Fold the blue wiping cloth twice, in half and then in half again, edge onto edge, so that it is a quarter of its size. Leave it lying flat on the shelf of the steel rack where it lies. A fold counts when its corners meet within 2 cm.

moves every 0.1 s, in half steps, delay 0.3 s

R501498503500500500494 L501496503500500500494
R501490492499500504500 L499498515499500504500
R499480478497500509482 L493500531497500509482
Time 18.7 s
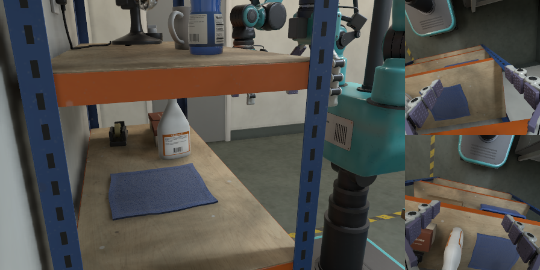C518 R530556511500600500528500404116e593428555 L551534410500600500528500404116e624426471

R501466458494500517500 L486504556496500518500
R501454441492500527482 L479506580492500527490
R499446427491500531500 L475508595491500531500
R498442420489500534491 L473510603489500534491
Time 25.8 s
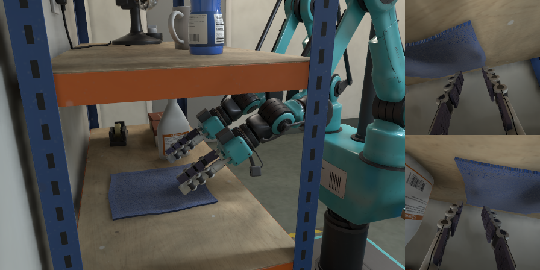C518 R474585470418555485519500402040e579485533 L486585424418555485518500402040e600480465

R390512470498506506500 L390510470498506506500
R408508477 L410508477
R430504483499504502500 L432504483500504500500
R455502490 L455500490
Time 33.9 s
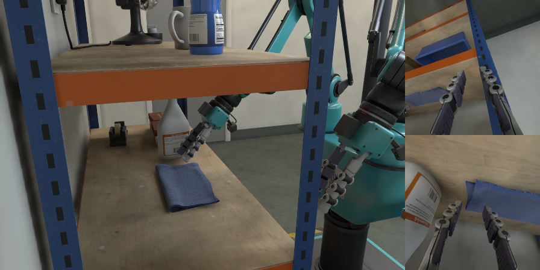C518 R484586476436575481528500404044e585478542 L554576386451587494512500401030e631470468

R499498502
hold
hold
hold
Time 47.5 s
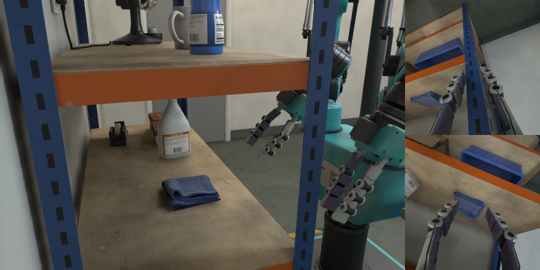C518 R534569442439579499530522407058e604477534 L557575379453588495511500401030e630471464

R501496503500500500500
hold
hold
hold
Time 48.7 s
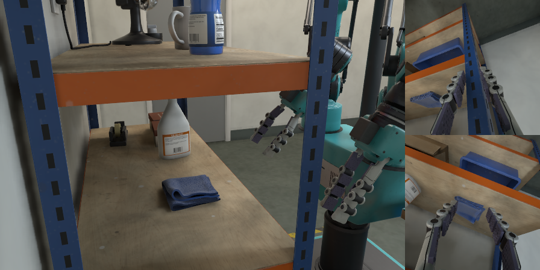C518 R536569444441581499530521407061e605476536 L557575379453588495511500401030e630471464

hold
hold
hold
hold
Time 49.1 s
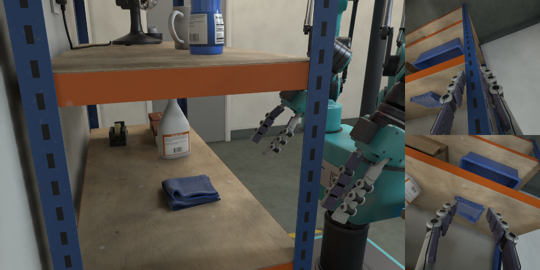C518 R536569444441581499530521407061e605476536 L557575379453588495511500401030e630471464

done
